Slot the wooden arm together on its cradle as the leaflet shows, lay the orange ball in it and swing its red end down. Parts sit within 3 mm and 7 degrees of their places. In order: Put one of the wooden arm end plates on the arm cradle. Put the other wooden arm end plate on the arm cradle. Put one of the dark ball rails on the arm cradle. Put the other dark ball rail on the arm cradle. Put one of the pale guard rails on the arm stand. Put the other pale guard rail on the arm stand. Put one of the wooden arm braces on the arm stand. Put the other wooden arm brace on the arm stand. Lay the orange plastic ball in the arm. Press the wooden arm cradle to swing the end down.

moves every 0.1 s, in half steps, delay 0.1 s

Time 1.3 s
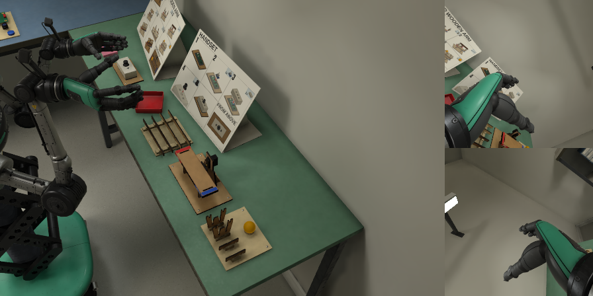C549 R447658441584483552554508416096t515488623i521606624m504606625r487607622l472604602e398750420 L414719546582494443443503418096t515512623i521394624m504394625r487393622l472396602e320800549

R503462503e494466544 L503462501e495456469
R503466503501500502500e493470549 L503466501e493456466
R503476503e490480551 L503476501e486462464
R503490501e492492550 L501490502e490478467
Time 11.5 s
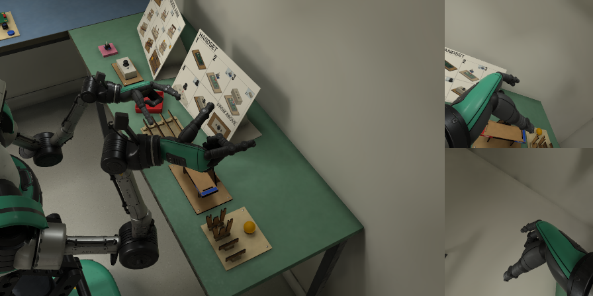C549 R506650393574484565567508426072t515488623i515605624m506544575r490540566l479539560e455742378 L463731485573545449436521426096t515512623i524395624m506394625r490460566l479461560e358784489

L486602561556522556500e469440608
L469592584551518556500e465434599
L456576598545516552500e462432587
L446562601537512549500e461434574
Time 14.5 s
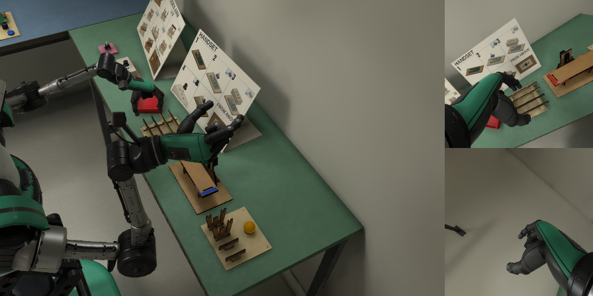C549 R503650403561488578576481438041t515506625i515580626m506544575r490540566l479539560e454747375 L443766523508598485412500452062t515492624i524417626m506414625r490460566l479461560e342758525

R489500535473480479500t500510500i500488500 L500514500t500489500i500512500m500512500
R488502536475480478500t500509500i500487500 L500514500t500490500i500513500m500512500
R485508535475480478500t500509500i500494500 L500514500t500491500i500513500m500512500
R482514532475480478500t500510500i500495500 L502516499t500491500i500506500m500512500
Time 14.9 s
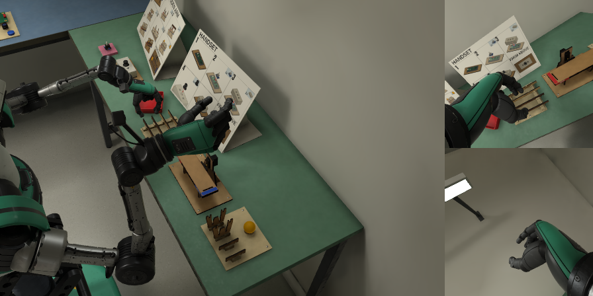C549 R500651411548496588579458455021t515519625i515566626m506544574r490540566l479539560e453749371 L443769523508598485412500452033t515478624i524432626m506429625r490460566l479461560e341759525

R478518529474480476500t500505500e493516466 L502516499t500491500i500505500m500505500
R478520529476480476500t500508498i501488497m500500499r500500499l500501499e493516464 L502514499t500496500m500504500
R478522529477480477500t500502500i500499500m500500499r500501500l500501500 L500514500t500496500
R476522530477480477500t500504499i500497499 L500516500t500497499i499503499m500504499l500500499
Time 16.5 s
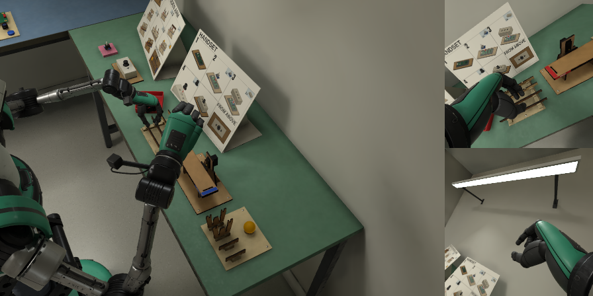C549 R479680430510542590530412538008t515531624i515563625m506544574r490541566l478539559e447758350 L444783523508598485412500452014t515468625i523439625m506439625r490460566l478461560e338763522

R483562506477482473500 L502514499
R486564504477482473500 L500516500
R486568504477484473500 L501516502498498501500
R490572502477484473500 L503516501
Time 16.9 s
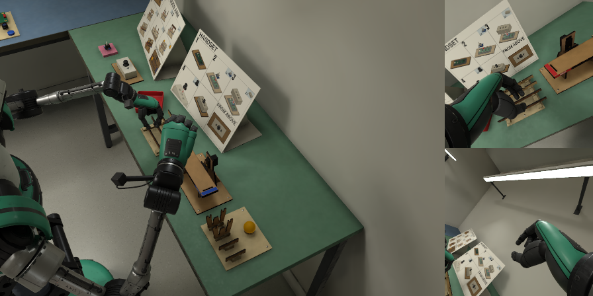C549 R476694431509554583507416554008t515531624i515563625m506544574r490541566l478539559e444761348 L444786523508599485412500452014t515468625i523439625m506439625r490460566l478461560e337764522

R495576502476484471500 L502514499
R500580500478484470500 L500514500
R503584501478486470500 L500516500
R507588501476488471500 L500516500
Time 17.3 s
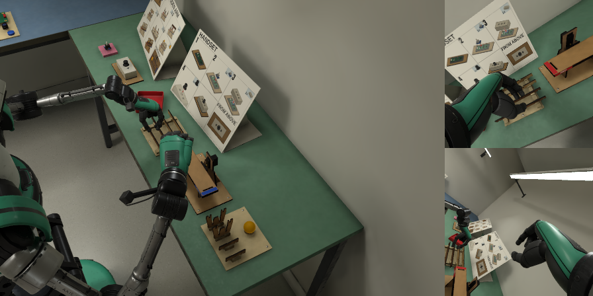C549 R476711431513564575484426566008t515531624i515563625m506544574r490541566l478539559e441765346 L445790523508598484413499451014t515468625i523439625m506439625r490460566l478461560e337765521

R512592501476490471500 L502514499
R518596501476492471500 L502514499
R523600503476494471500 L502516499
R528600503476496471500 L500516500
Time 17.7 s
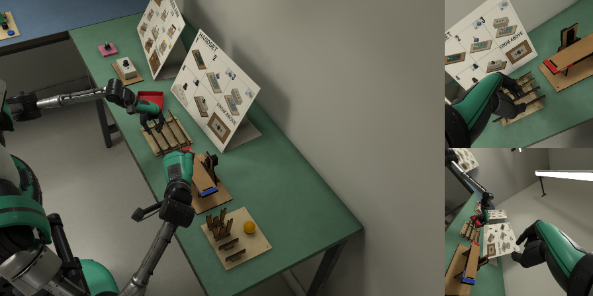C549 R479731431523572565466444575008t515531624i515563625m506544574r490541566l478539559e437768343 L445793523508598484413499452014t515468625i523439625m506439625r490460566l478461560e337766520

R530600504477498473500 L500516500
R533598505480500474500 L503516501
R536598506480502476500 L502514499
R540598506479502477500e485514500 L502514499
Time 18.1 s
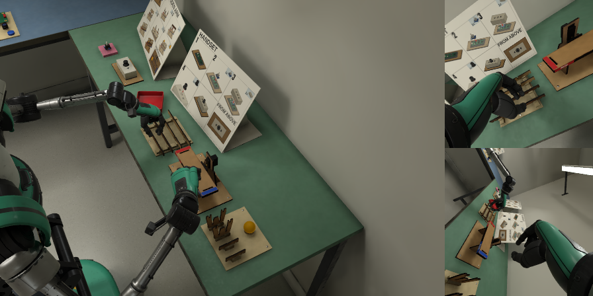C549 R486752432537576554456463582008t515531624i515563625m506544574r490541566l478539559e433771340 L445796523508598484413499452014t515468625i523439625m506439625r490460566l478461560e336767520

R540596506479504479500 L502514499499500498500
R538594507483506481500 L501514502
R532588508487504486500 L500514500
R527578507491502491500 L500512500
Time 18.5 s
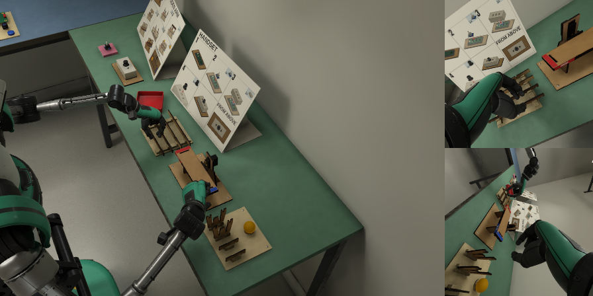C549 R495772433549576542454481587008t515531624i515563625m506544574r490541566l478539559e430773341 L446799523508598484413499452014t515468625i523439625m506439625r490460566l478461560e336768519

R523570507496502495500 L500508500
R519562509 L500504500
R512546508 L500504500
R507530506 L500504500
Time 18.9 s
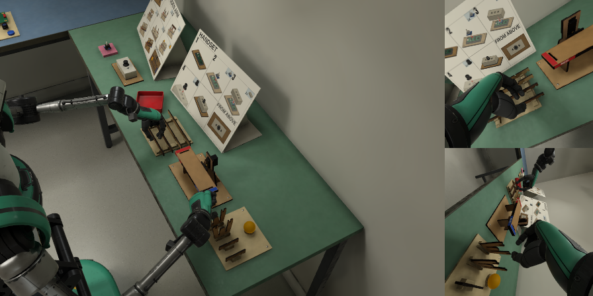C549 R500786435552576540455485588008t515531624i515563625m506544574r490541566l478539559e428776343 L446801523508598484412499452014t515468625i523439625m506439625r490460566l478461560e336768519

R503514503
L500500500
L500500500
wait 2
R505506502
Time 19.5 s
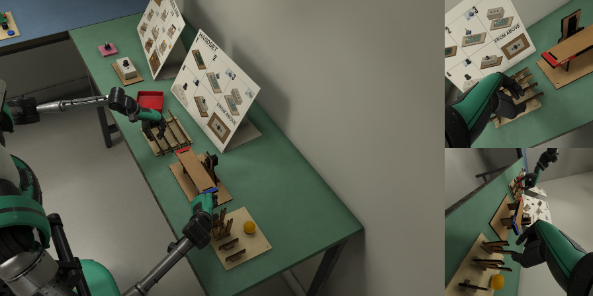C549 R501789435552575540455485588008t515531624i515563625m506544574r490541566l478539559e428777344 L446802523508598484412499452014t515468625i523439625m506439625r490460566l478461560e336768518

R512514508
R522526514
R528534518
R528534518
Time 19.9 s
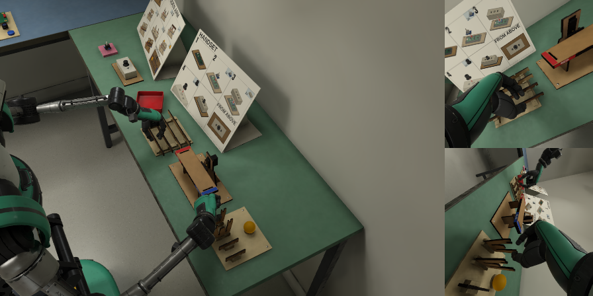C549 R504793437552576540455485588008t515531624i515563625m506544574r490541566l478539559e429777346 L446802523508598484412500452014t515468625i523439625m506439625r490460566l478461560e336768518

R523528516
R513518510
R506510504
R503502501
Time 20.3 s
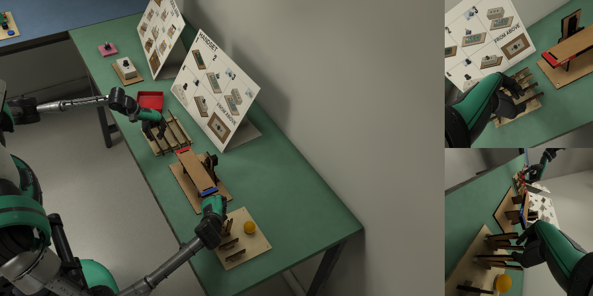C549 R508798440552576540455485588008t515531624i515563625m506544574r490541566l478539559e431777351 L446802523508598484412499452014t515468625i523439625m506439625r490460566l478461560e336768518

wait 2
R500500500
Rt500504500i500498500
Rt500506500i500495500
hold
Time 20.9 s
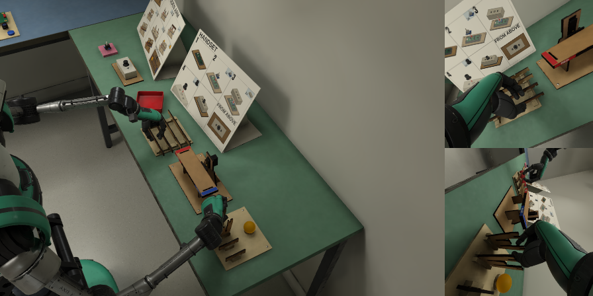C549 R508799440552576540455485588006t515532624i515562625m506544574r490541566l478539559e431777352 L446802523508598484412499452014t515468625i523439625m506439625r490460566l478461560e336768518

Rt500505500i500495500
Rt500505500i500495500
Rt500505500i500495500
Rt500505500i501494500
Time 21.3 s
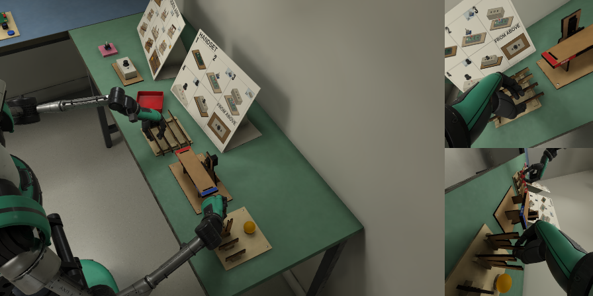C549 R508799440552576540455485588000t515539625i516556626m506544574r490541566l478539559e431777352 L446802523508598484412499452014t515468625i523439625m506439625r490460566l478461560e336768518

Rt501503499i501497499
Rt501507497i501492497m500500499r500500498l501500499
Rt502511496i502488495m500500497r500500497l501500497
Rt502514495i502491496
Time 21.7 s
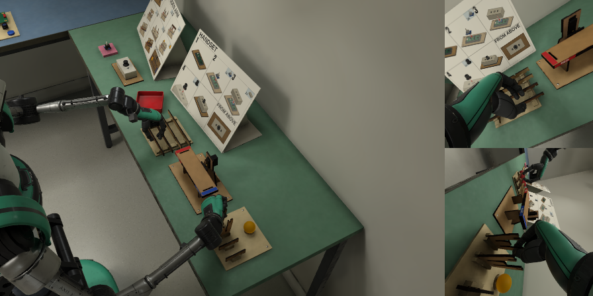C549 R508799440552575540455485588000t515538625i516552626m506544574r490541566l479539559e431777352 L446802523508598484412499452014t515468625i523439625m506439625r490460566l478461560e336768518

Ri502493496m500500497r500500497
Rt502514495i501493496m500500497r500500497l500500498
Rt502514495m500500497l501500498
Rt501511496i501489496m500500497r500500497l501501498
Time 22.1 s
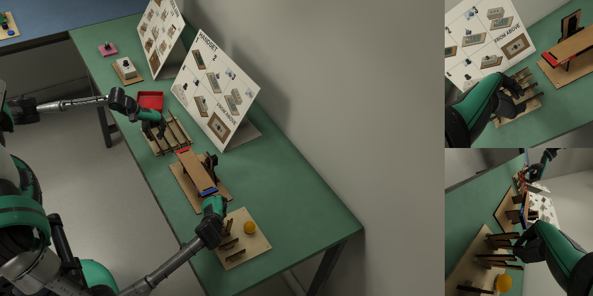C549 R508799440552576540455485588000t515541624i517555626m506544570r490540562l479539556e431777352 L446802523508598484412499452014t515468625i523439625m506439625r490460566l478461560e336768518

Ri502488496m500500497r500500497l500501498
R500494500
R500488500m500500497r500501497l500500498
R498472501
R497454503t502510496m500500497l500501498
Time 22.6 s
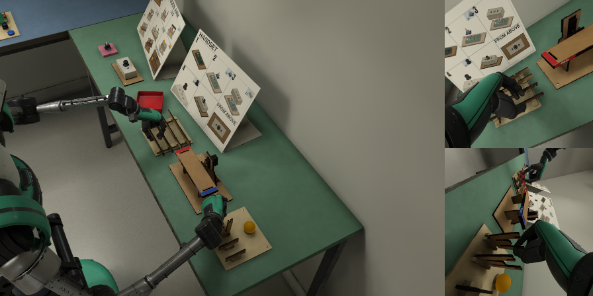C549 R508798440552575540455485588000t515541624i516555626m506544566r490541559l479540553e431777351 L446802523508598484412499452014t515468625i523439625m506439625r490460566l478461560e336768518

R496434511m500501498r499501499
R493422523
R485422540
R478432558m500500499r500501499
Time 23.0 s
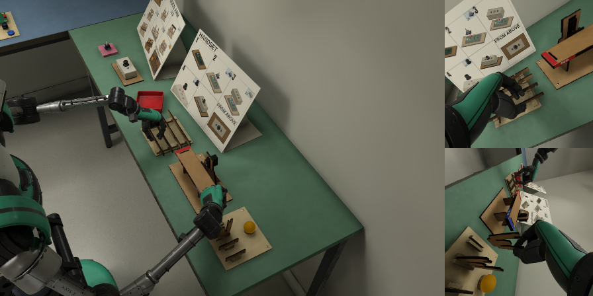C549 R507785443552575540455485588000t515540624i516554626m506545563r490542557l478541551e434774352 L446802523508598484412499452014t515468625i523439625m506439625r490460566l478461560e336768518

R467454574
R461472583
R454488588
R451494592
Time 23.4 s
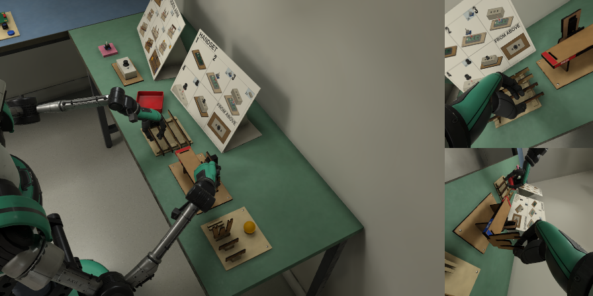C549 R501775457552576540455485588000t515540624i516554626m506545563r490542556l478541551e438772360 L446802523508598484412499452014t515468625i523439625m506439625r490460566l478461560e336768518

R449498593
R449498593e492506565
R451500592
R451498592
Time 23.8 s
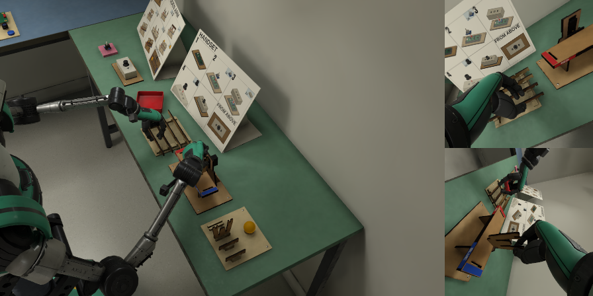C549 R491774476552576540455485588000t515540624i516554626m506545563r490543556l478541551e438773372 L446802523508598484412499452014t515468625i523439625m506439625r490460566l478461560e336768518

R454498593e508478551
R457498589e522464540
R468502576e524462533
R479504560e516468530
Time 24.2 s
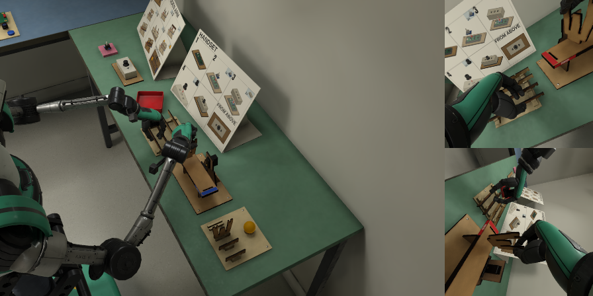C549 R481774495552576539455485588000t515540624i516554626m506545563r490543556l478541551e439769384 L446802523508598484413500452014t515468625i523439625m506439625r490460566l478461560e336768518

R490504537e507482521
R497504517e502494510
hold
hold
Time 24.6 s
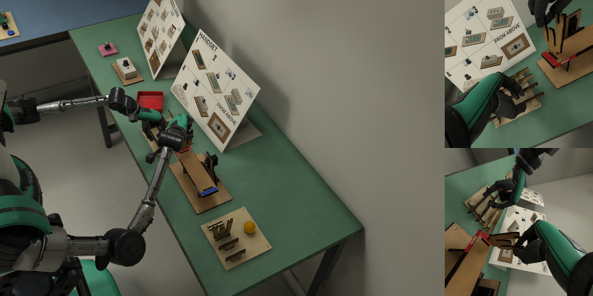C549 R478775504552576540455485588000t515540624i516554626m506545563r490543556l478541551e441764389 L446802523508598484412499452014t515468625i523439625m506439625r490460566l478461560e336769518

hold
hold
hold
R500502500
R500504500
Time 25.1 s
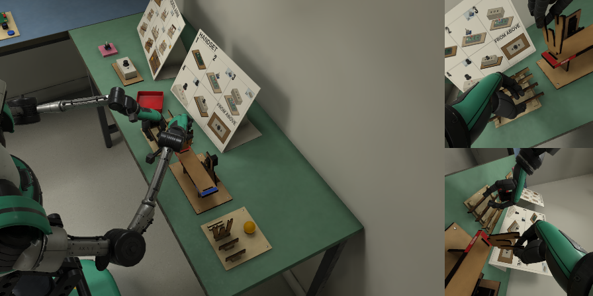C549 R478775504552575540455485588000t515540624i516554626m506545563r490543556l478541551e441764388 L446802523508598484412499452014t515468625i523439625m506439625r490460566l478461560e336769519

R500508500t503511497
R500508500502498499500
R500506500501498497500
R500504500
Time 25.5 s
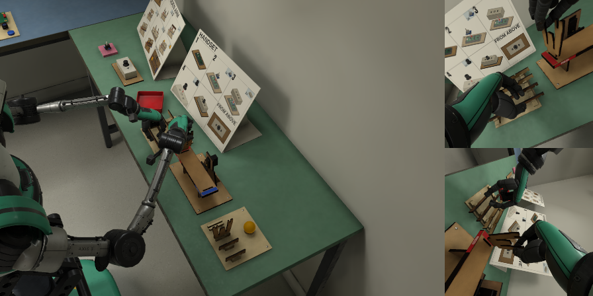C549 R478777504552575541454484587000t515540624i516554626m506545563r490543556l478541551e440765388 L446802523508598484412499452014t515468625i523439625m506439625r490460566l478461560e336769519

R500502500
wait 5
R499500498
R497502499497500499500
R498504501497500497500
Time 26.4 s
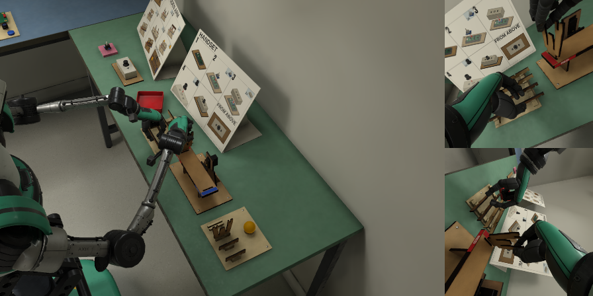C549 R479778504553575541454485587000t515540624i516554626m506545563r490543556l478541551e440765388 L446802523508598484412499452014t515468625i523439625m506439625r490460566l478461560e336769519

R498504501
R500506500497498499500
R500508500
R500508500500500500500
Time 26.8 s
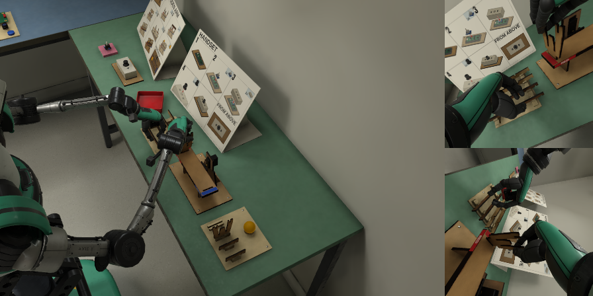C549 R478779504553575539453487587000t515540624i516554626m506545563r490543556l478541551e440765388 L446802523508598484412499452014t515468625i523439625m506439625r490460566l478461560e336769519

R499510498
R500510500
R500508500
R500506500
